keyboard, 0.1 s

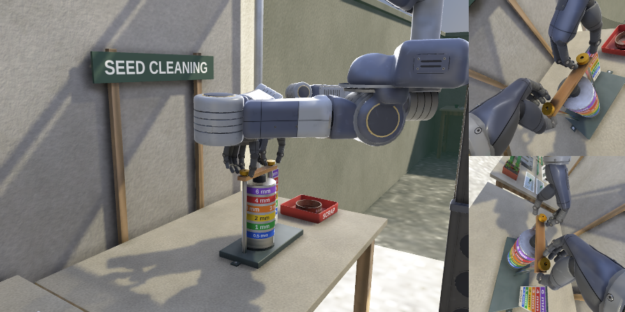R 116 284 1238, 0 100 0, -86 0 -50, 39, tips 15 20 124, 21 74 126, 4 74 126, -13 74 122, -27 76 109. L 33 286 1116, 0 100 0, 51 0 -86, 39, tips 15 -20 125, 21 -74 125, 4 -74 126, -13 -74 122, -28 -75 109. Base. Camera 561, 0 21 98, 100 0 0

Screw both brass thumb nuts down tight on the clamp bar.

R> q10 L> f1 q10
